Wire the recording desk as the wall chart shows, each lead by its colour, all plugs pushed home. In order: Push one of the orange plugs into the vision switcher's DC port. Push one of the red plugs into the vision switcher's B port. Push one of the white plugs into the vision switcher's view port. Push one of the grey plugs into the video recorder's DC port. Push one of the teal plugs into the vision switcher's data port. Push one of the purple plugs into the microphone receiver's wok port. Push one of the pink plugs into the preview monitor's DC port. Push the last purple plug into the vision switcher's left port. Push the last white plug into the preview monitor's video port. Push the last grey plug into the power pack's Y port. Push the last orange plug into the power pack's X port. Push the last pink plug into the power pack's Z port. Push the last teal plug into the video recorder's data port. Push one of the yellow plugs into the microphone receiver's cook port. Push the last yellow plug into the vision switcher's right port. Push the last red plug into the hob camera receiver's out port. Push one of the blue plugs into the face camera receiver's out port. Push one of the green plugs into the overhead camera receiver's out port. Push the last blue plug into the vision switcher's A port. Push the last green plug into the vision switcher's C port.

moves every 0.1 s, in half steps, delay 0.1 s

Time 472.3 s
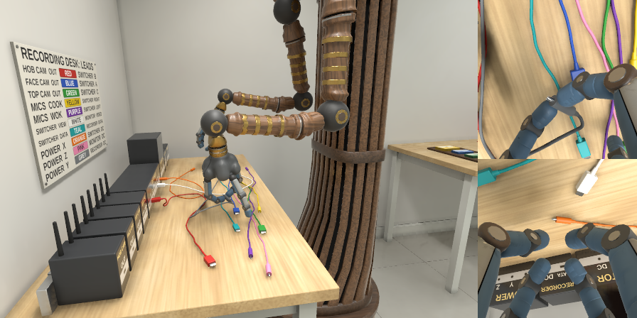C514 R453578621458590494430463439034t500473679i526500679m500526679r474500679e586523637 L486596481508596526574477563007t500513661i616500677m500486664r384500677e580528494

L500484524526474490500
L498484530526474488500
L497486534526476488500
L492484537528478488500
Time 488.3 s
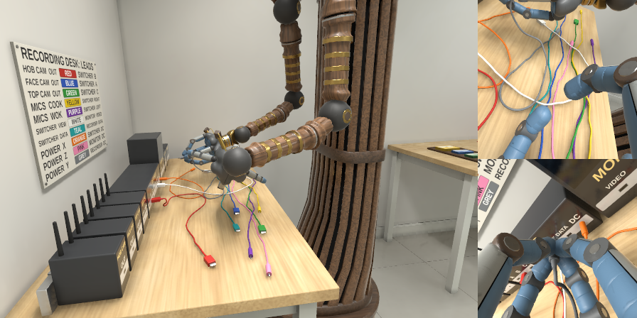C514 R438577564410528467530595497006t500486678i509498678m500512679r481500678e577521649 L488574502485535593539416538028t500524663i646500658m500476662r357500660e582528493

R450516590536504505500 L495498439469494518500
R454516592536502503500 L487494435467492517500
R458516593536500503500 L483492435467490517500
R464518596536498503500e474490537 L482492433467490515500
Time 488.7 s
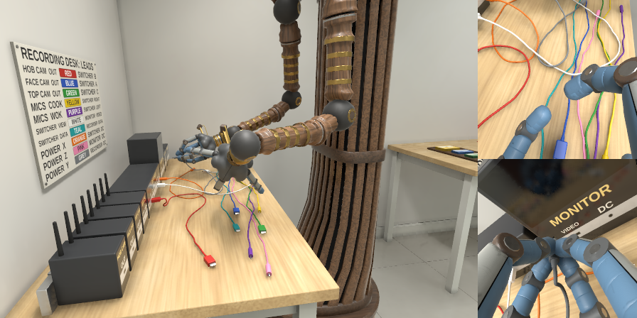C514 R427581584408532476527594522006t500486678i509498678m500512679r481500678e574521651 L485574488474552581547433558028t500524663i646500658m500476662r357500660e585528494

R469516599536498501500 L480494432468490513500
R475516599536496501500 L480494430468492513500
R481518600536494499500 L480494430465494515500
R485518601536492499500 L482494433463496515500
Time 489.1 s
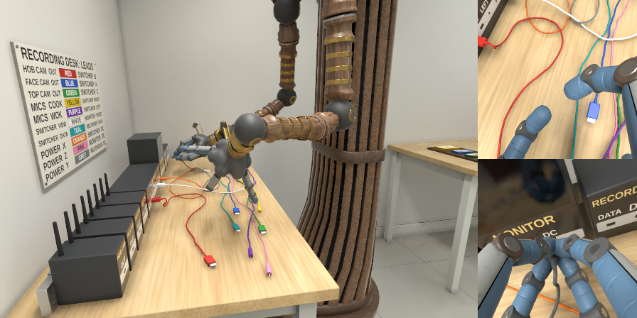C514 R420586605408536483525584548006t500486678i509498678m500512679r481500678e569518661 L480574472463567564549455575028t500524663i646500658m500476662r357500660e586528494

R489516601535490499500t500508496i488503493m500486492r511500495 L483498437464500511500
R495516602535490499500t500507496i489503494m500487493r509500495 L486502441464504509500
R490518583529492498500i490503494m500488493 L492506446465506507500
R478526551518494499500i490502494 L497510453465510505500
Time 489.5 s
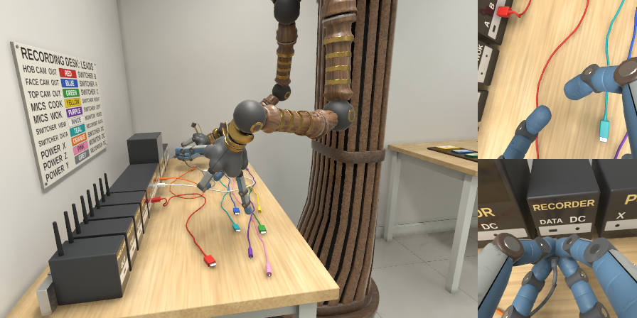C514 R417590627410541486521569570007t500486678i509498679m500512679r481500678e564511675 L476574458458578546553480582028t500524663i646500658m500476662r357500660e585528493

R472528522508496499500i489502494m500487493 L500516460467516503500
R477522505504500499500 L503520466468520499500
R488512498t500508496i488502493m500485492r511501495 L508522473470522498500
R497504495t500509495i486502492m500483491r512501494 L513522480472522496500
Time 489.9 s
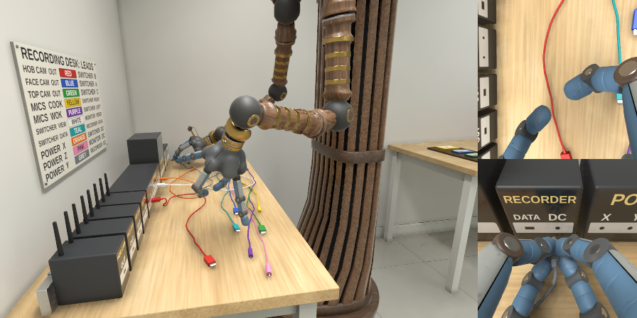C514 R412595632411543487520564574007t500486678i509498679m500512679r481500678e558511674 L476578449462587531564501577028t500524663i646500658m500476662r357500660e584528493

Rt500507496i490502494m501487493r509501496 L517524482475524494500
L516526486475526492500
L518526489477528491500
L522526491479528489500
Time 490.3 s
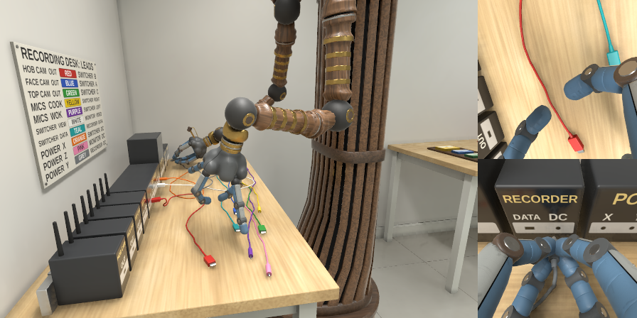C514 R411596632411543487520564574006t500486678i509498679m500512680r481500678e557511674 L480584445471594520578511562028t500524663i646500658m500476662r357500660e584528493

L522526491480528487500
L523526493482530487500
L525524494484530485500
L527522494484530485500
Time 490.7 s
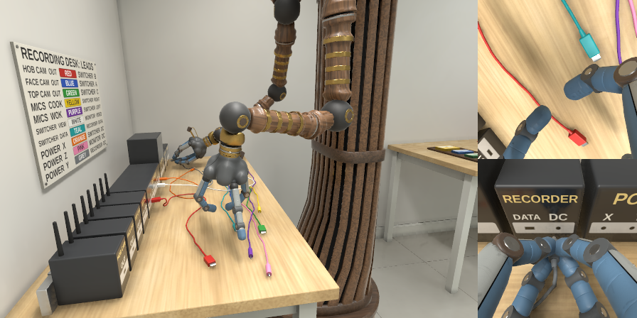C514 R411596632411543487520564574006t500486678i509498679m500512680r481500678e557511674 L485590443483598511591511540028t500524663i646500658m500476662r357500660e583528492

L525522494484530485500
L525522496486530484500
L523516495488526486500
L517510496492520489500
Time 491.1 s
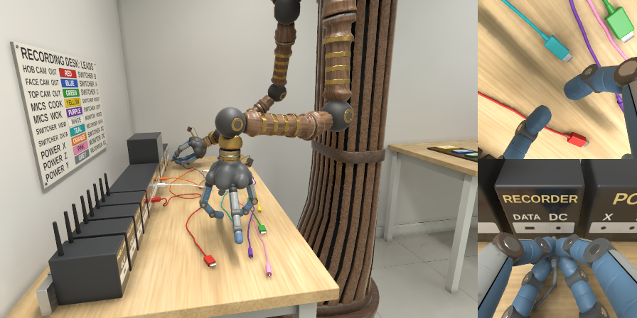C514 R411596632411543487520564574006t500486678i509498679m500512680r481500678e557511674 L490595441496600503598503518028t500524663i646500658m500476662r357500660e583528492

L512506498495512493500
hold
hold
hold
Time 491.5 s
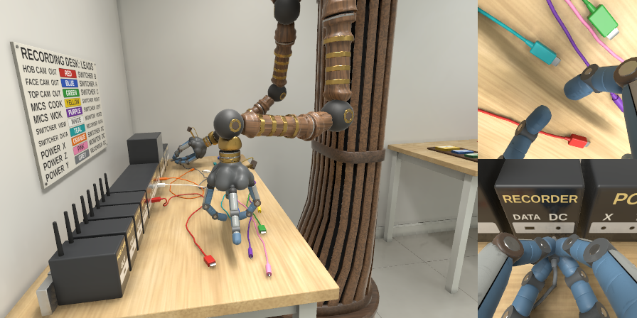C514 R411596632411543487520564574006t500486678i509498679m500512680r481500678e557511674 L492596441500600500599500510028t500524663i646500658m500476662r357500660e583528492

hold
hold
R502496498
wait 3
R496496501499500508500
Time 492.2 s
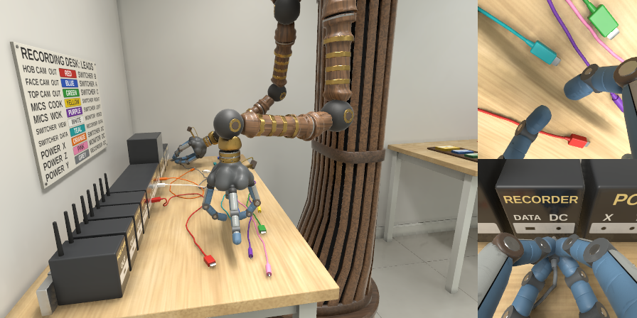C514 R411596632411543487520564574006t500486678i509498679m500512680r481500678e557511674 L492596441500600500599500510028t500524663i646500658m500476662r357500660e583528492

R490500502498502512500e536546418
R491506505499504510500m500486492e510528445
R491506507501504510500e481502495
R492500501498502512500e469490518
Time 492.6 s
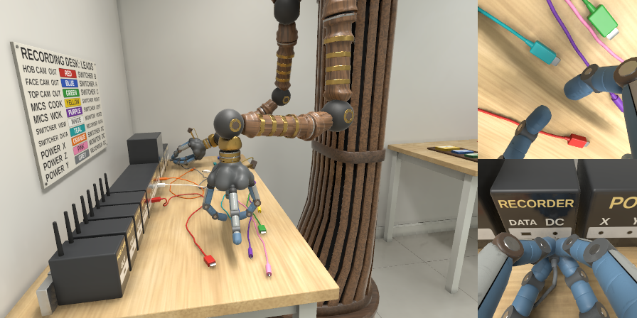C514 R409596633408537488517566573006t500486678i509498679m500512680r481500678e561517664 L493596441500600500599500510028t500524663i646500658m500476662r357500660e583528492

R494496497e480494513
hold
R502496498
hold
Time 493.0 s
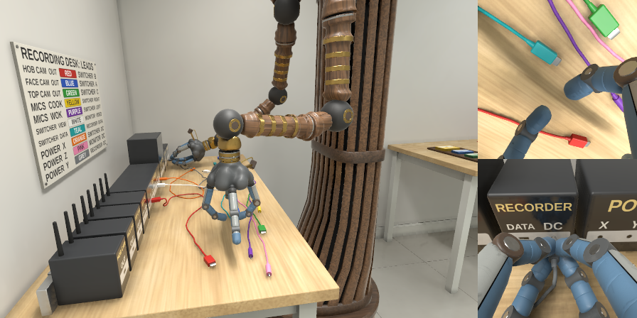C514 R408596633406533489515567573006t500486678i509498679m500512680r481500678e557516666 L492596441500600500599500510028t500524663i646500658m500476662r357500660e583528492

hold
hold
R500500498502500500500
R498504498
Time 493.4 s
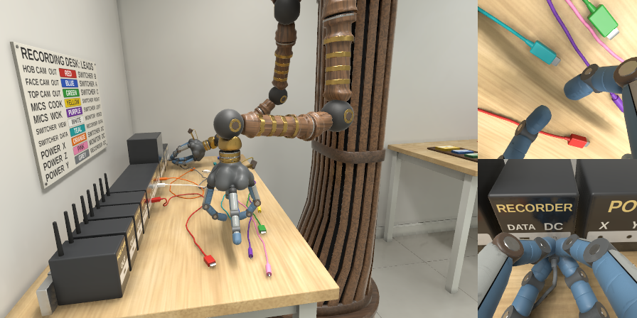C514 R408596633406533489515567573006t500486678i509498679m500512680r481500678e557516666 L492596441500600500599500510028t500524663i646500658m500476662r357500660e583528492

R496506497
R496502497500500498500
R498500500501500496500
R500502500501502494500e510512475
